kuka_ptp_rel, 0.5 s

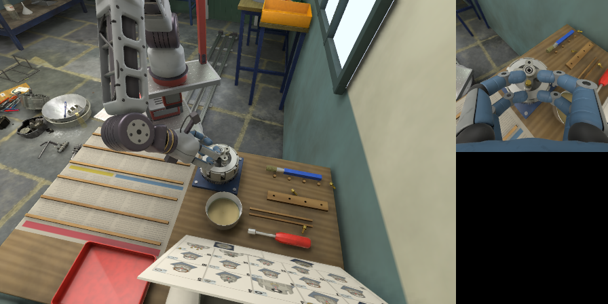R joints 20 43 90 43 78 -55, 852 -23 141, -8 74 -67, 97 20 10, 15, tips 19 -16 130, 18 16 131, -18 15 131, -18 -15 131. Torso joints 391. Camera 1223 -175 626, -56 31 -77, 43 90 5

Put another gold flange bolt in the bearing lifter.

PTP_REL {A1 -13.21, A2 -6.68, A3 5.27, A4 -3.93, A5 -27.67, A6 -13.14}
GRIP(16.2)
SET_ring({ring_x 0.0, ring_y -1.3, ring_z -0.1})
